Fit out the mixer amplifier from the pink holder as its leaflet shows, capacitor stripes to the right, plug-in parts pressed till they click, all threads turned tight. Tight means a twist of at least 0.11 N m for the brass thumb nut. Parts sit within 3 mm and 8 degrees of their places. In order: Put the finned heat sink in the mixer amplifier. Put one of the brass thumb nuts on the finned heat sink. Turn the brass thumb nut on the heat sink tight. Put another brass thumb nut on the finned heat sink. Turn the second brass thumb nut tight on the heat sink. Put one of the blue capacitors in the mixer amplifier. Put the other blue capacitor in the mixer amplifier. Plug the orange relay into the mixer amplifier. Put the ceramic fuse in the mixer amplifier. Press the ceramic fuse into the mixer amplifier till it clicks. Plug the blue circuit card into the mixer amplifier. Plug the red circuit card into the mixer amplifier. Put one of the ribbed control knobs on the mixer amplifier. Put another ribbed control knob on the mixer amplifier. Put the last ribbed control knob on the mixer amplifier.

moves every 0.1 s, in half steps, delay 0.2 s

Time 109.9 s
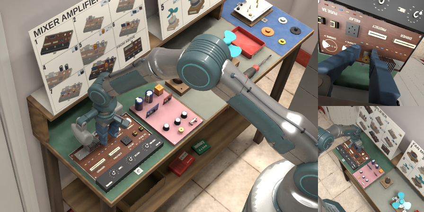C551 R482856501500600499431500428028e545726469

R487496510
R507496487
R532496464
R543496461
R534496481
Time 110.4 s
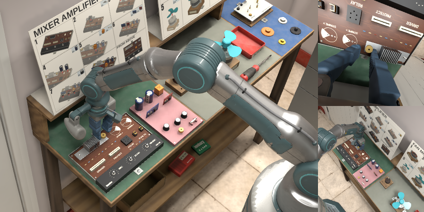C551 R478856504501600499431500428028e543729470

R511498509
R490500524
R478500535
R473500539
R478498529
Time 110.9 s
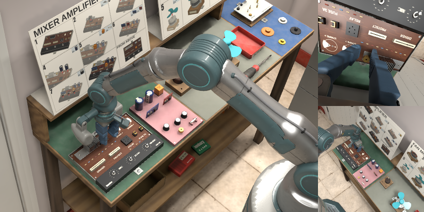C551 R482855500500600499431500428028e545725469

R487498510
R507498487
R532498464
R543496461
R534496481
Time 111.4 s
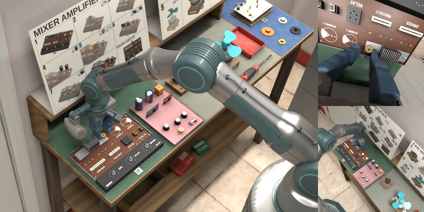C551 R479856503501600499431500428028e544727469

R511496509
R488498525
R478498535
R475498538
R479498528
